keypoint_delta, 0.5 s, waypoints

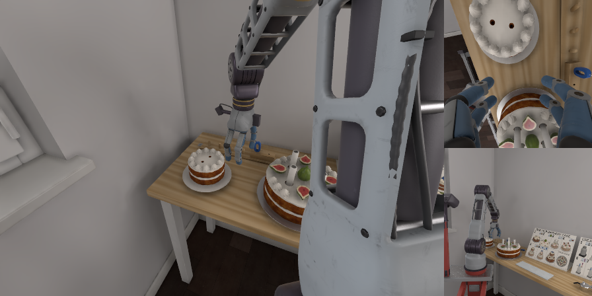R 60 358 506, 1 100 0, 51 0 86, 79, tips 18 -48 147, 18 47 147, -18 47 147, -18 -47 147. Base. Head -26 34. Camera 507, 0 57 82, 100 0 0

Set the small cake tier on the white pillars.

R390519533460499476536500523t500479500i500523500m500523500r500477500 B500500500 E499500
